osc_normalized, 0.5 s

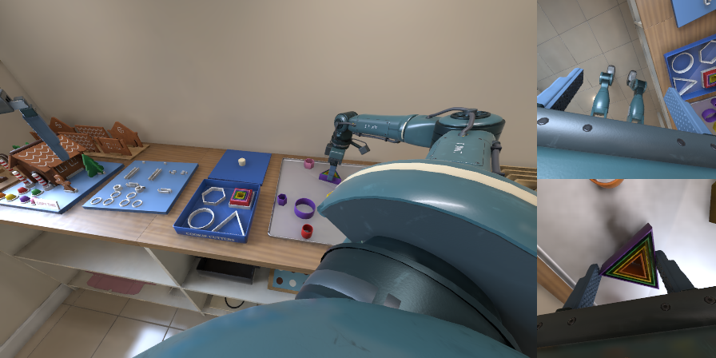R 304 -656 33, -1 0 -100, -32 95 1, 73. L 511 57 323, 0 0 -100, 0 -100 0, 110. Base. Head -46 40. Camera 88 -61 479, 53 -55 -64, -72 -70 0

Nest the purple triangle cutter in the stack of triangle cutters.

[-0.003, 0.000, -0.006, 0.000, 0.000, 0.000, -0.59, 0.000, 0.000, 0.000, 0.000, 0.000, 0.000, -1.00, 0.000, 0.000, 0.000, 0.000, 0.000]
